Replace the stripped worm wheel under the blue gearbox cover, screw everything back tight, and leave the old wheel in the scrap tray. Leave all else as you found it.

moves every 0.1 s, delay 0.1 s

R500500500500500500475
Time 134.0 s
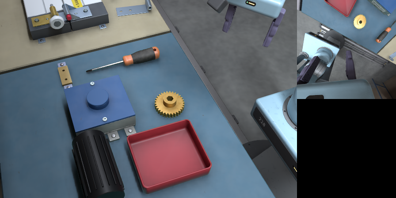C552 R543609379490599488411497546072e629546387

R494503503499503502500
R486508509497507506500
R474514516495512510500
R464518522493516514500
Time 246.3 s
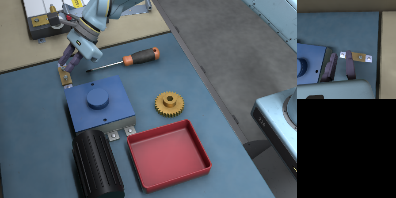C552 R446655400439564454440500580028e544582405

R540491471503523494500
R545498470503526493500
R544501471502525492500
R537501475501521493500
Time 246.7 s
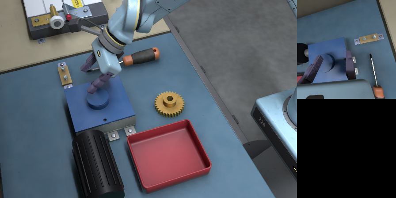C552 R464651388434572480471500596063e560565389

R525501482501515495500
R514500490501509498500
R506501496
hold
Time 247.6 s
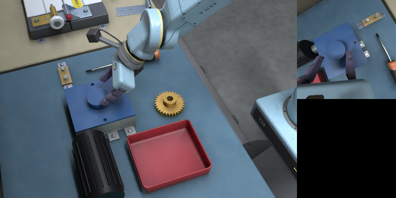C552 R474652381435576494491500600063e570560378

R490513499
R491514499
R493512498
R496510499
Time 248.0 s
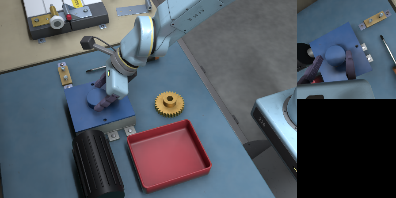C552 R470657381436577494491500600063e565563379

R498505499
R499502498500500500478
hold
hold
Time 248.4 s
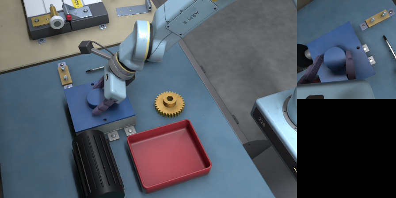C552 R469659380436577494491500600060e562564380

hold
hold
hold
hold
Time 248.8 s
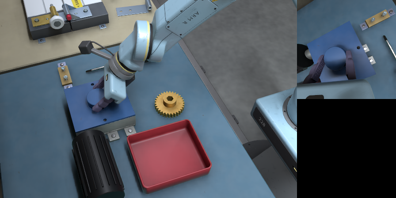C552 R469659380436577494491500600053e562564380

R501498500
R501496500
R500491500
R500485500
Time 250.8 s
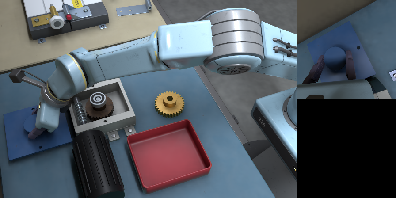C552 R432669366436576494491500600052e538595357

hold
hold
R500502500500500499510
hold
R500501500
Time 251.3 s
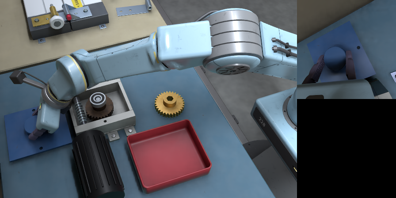C552 R432669366436577494491500600055e538596357

hold
hold
R500498501
R500493502
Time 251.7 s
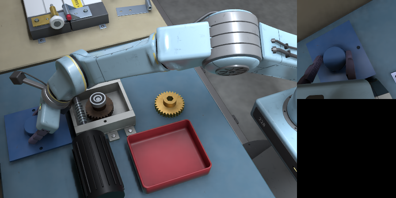C552 R432670366436577494491500600063e538596357

R500486501
R503477501500500501500
R509467502
R521466506500500502485e523466507
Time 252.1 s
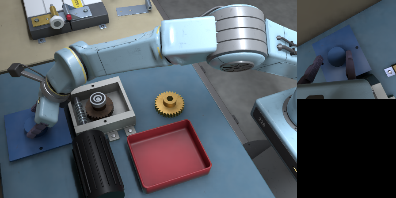C552 R433662367436576494491500600063e539593357

R536476510500500503500
R539486512500500504500
R531495509500500503500
R523501506500500502500
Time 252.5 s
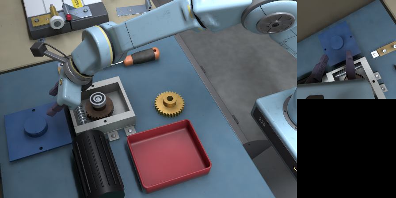C552 R447652371432573494491500600048e551577363

R521501506
R521500506499500502500e513484525
R521501506e513484533
R520503506e511489515
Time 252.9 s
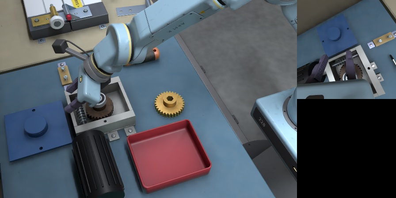C552 R456653374430571493491501600048e557569373

R516502503e510495484
R513500501500499502500e509498472
R512498503e509498480
R512499505500500502500e508497488
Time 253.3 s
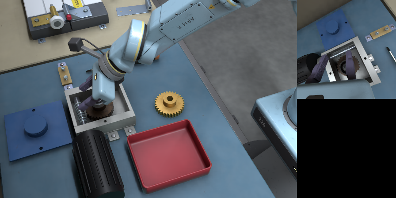C552 R463653376429570493490501600048e562566372

R512500503
R512500503500500501500
R512500504500500501500
R514500503500500502500
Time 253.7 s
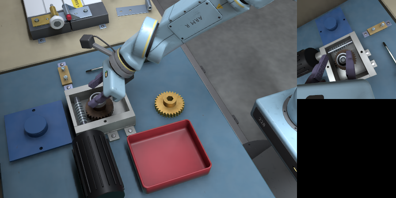C552 R468653377428569492490501600048e565564368

R516500505
R514500504500500501500
R507500502
R502500500
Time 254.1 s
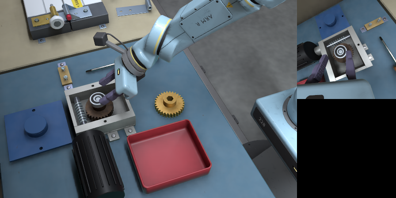C552 R474652379426567492490500600048e569562365

hold
hold
R496504500
R493507500
R491511499500501500500
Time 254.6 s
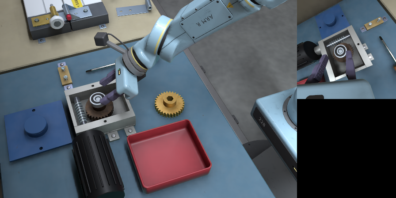C552 R474653379426567492490500600048e569563365

R491513499
R493511499
R496508501
R499504500
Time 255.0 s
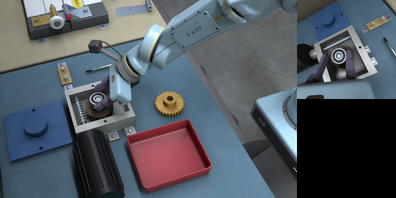C552 R470658379426567493491500600048e564567362

R500502498
hold
hold
R500500500500500500478
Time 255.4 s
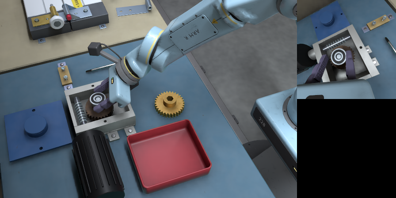C552 R470659379426567493491500600048e563568361

hold
hold
hold
hold
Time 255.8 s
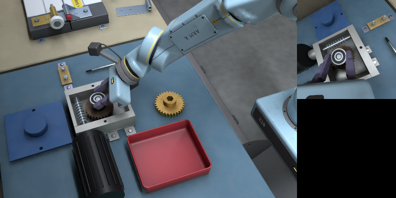C552 R470659379426567493491500600038e563568361

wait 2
R500498501
R500496501500500501500
R501491501
R501486501499500502500
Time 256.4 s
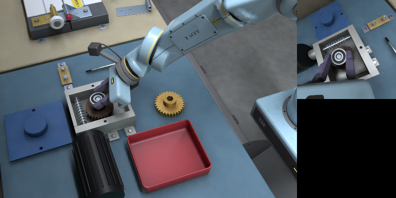C552 R470659378426567493491500600037e563568361

R501480501
R501479501
R502484500500500499500
R502488502
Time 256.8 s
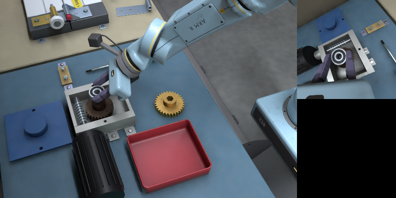C552 R470652379425565493491501600037e567564364

R509489510501497499500
R517492517500494499500
R528495527500491499500
R536499534500489500500
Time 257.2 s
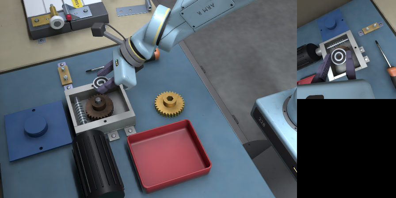C552 R474647383426567490486500599037e571560371

R538504537500489500500
R535510534500489500500
R527522526500491499500
R518534518500495499500
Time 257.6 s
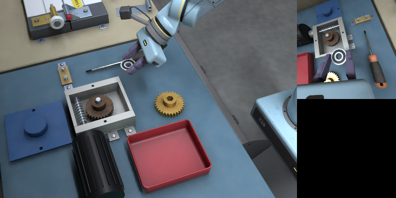C552 R489649398429567478470500595037e576556383

R508543509500497500500
R503542503
R500533500
R500522500
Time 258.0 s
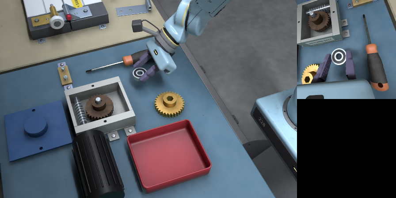C552 R494665403430567474465500594037e563563386

R501512500
R500506500
R500502500
hold
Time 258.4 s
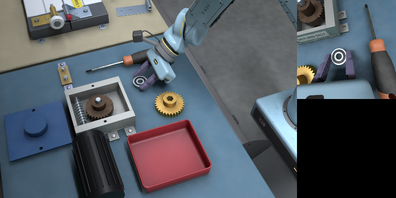C552 R494671403430567474465500594037e558567386

hold
R500500500500500500500
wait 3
R500500500500500500510
hold
hold
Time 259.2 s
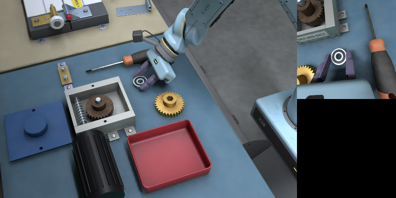C552 R494671403430567474465500594043e558567386

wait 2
R499500501
R499498502501500500500
R500492501
R500483499
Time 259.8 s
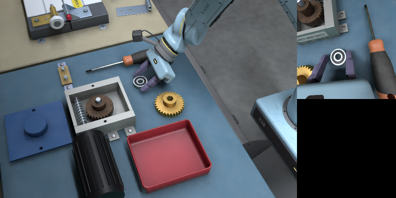C552 R494671404430567474465500594048e558567386

R499472498500501500500
R495466494500502500500
R489468486500505500500
R481476477500507500495
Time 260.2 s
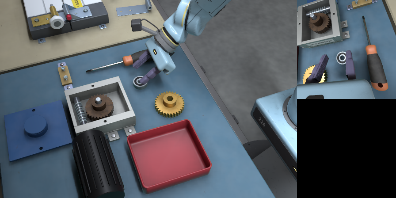C552 R493660402430567475467500594048e568561385

R475486467500510500500
R471495463500512500500
R472499463499511500500
R477500470500509500500
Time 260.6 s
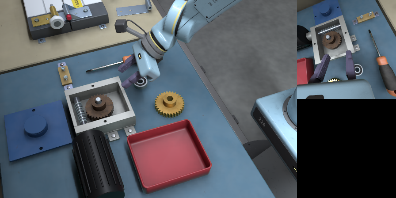C552 R483653389427567486480500598043e572559375

R485500480500507500500
R491500488500504500500
hold
R499500499
